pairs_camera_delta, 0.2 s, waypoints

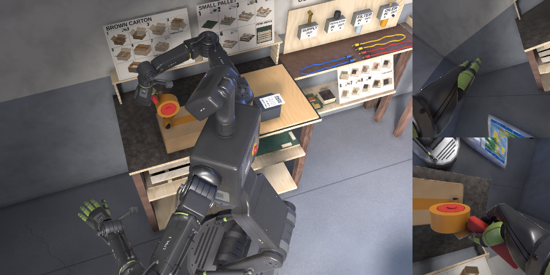R -255 -186 1691, 3 -12 99, -34 93 12, 11, tips 28 24 126, 20 56 124, 5 43 112, -11 30 89, -18 24 80. L -388 327 1419, -9 50 86, 69 66 -31, 29, tips 56 -104 74, 27 -143 97, 4 -153 102, -18 -145 97, -40 -124 85. Base. Camera 1481, -6 -63 -77

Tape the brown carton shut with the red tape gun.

R: position x=+21 y=-9 z=+8 rotation rx=+0.0 ry=+1.3 rz=+2.2 grip=-10 thumb thumb_x=-11 thumb_y=+34 thumb_z=-10 index index_x=+0 index_y=-12 index_z=-5 middle middle_x=+0 middle_y=-5 middle_z=-4 ring ring_x=+0 ring_y=-5 ring_z=-7 little little_x=+5 little_y=-2 little_z=-7 | L: position x=+0 y=+0 z=+0 grip=-1 thumb thumb_x=-1 thumb_y=+0 thumb_z=+0 index index_x=+0 index_y=+1 index_z=+0 middle middle_x=+0 middle_y=+0 middle_z=+1 ring ring_x=+0 ring_y=+0 ring_z=+0 | base forward=+4 left=+0 turn_left=+2.0
